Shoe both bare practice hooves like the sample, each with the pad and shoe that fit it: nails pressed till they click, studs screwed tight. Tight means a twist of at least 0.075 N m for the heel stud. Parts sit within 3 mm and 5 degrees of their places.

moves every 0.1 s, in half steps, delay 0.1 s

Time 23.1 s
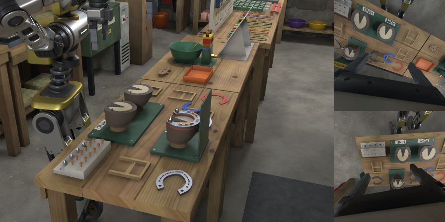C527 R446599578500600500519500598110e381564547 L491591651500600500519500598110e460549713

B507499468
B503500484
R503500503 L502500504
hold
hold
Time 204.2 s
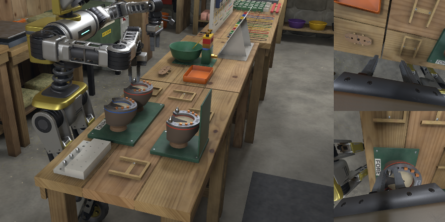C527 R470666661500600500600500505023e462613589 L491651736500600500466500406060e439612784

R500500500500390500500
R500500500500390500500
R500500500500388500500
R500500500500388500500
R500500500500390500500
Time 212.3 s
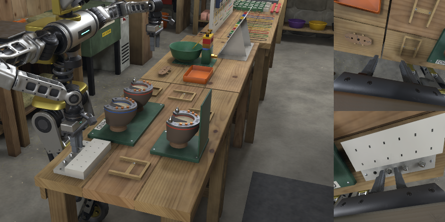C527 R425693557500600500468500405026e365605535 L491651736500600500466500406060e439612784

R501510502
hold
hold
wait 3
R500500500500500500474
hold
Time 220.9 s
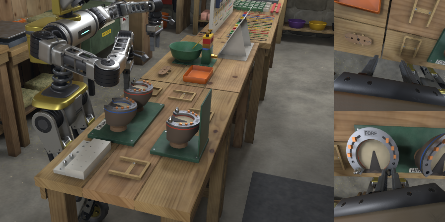C527 R463665641500600500473500404013e454619570 L491651736500600500467500406060e439612784

R502504499500616500500
R500504500500612500500
R500504500500596500500
R500502500500574500500
R500498500500542500500
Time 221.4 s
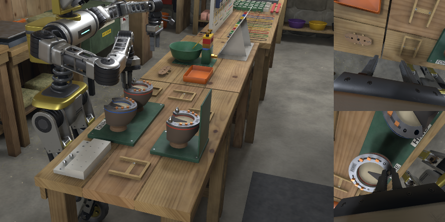C527 R463665641500600500405500469013e454621570 L491651736500600500466500406060e439612784

R500494500
hold
R500494500
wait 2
R500494500500500500510
hold
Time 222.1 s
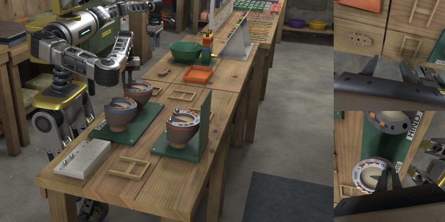C527 R463665641500600500402500481013e454621570 L491651736500600500467500406060e439612784

hold
hold
R500504500500482500500
R500506500499448498500
R499506498499418498500
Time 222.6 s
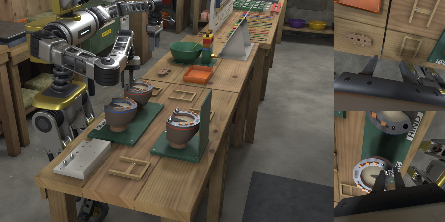C527 R463664641500600501405500470023e454620570 L491651736500600500466500406060e439612784

R500502500500400500500
R500500500498390501500
R500500500500386500500
R500500500500386500500
R500500500500386500500
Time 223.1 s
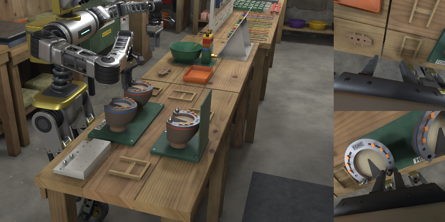C527 R463665641500600500473500404023e454618569 L491651736500600500466500406060e439612784

R500500500500386500500
R500500500500388500500
R500500500500388500500
R500500500500386500500
R500500500500386500500
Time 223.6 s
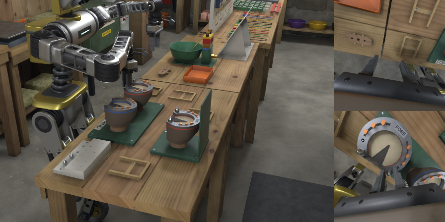C527 R463665640500600500573500431023e455616569 L491651736500600500467500406060e439612784

R500500500500386500500
R500500500500386500500
R500500500500386500500
R500500500500386500500
R500500500500388500500
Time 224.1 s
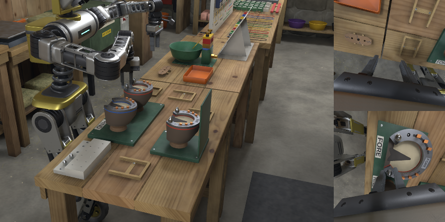C527 R463665641500600500594500533023e455615569 L491651736500600500467500406060e439612784

R500500500500388500500
R500500500500386500500
R500500500500386500500
R500500500498386501500
R500500500498386501500
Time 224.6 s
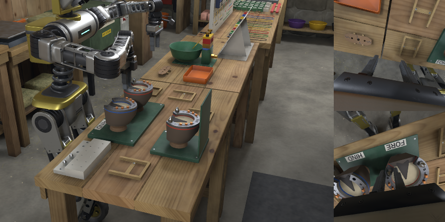C527 R463665641500600500526500597023e455614569 L491651736500600500466500406060e439612784

R500500500500386500500
R500500500500386500500
R500500500500388500500
R500500500500398500500
R500500500500416500500
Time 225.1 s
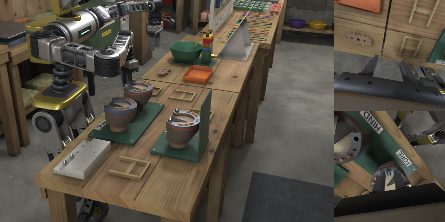C527 R463665641500600500420500560023e455612569 L491651736500600500466500406060e439612784

R500500500500442500500
R500500500500474500500
R500500500500494500477
hold
hold
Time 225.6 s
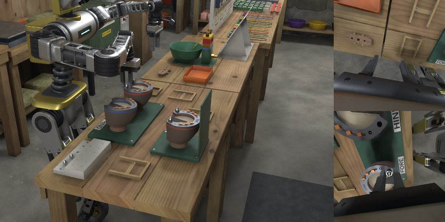C527 R463665641500600500404500529015e455612569 L491651736500600500467500406060e439612784

hold
R500500500500520500500
R500500500500554500500
R500500500500582500500
R500500500500600500500
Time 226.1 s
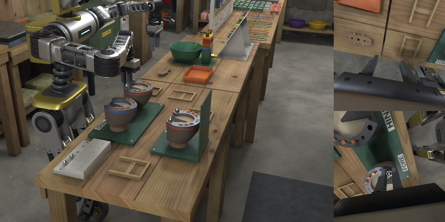C527 R463665641500600500421500561015e455613569 L491651736500600500467500406060e439612784

R500500500500610500500
R500500500500614500500
R500500500500614500500
R500500500500614500500
R500500500500614500500e501498502
